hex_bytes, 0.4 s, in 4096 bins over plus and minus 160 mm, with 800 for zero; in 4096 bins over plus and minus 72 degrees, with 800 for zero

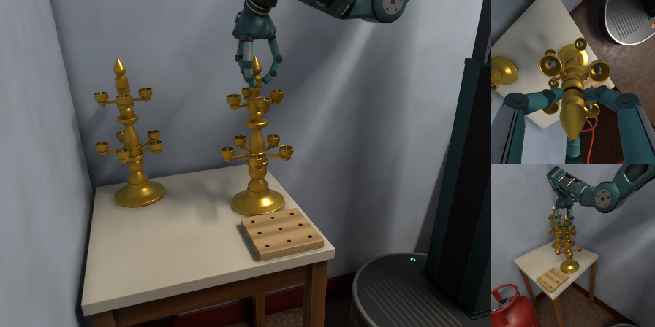R 18 188 921, 0 100 0, 64 0 -77, 33, tips 0 -25 152, 21 12 151, -21 12 151. Base. Camera 1252, -1 41 91, 100 3 0

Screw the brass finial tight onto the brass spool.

8037FC7FE8048003C4BF18007EA80D8138048097E9806809800800800
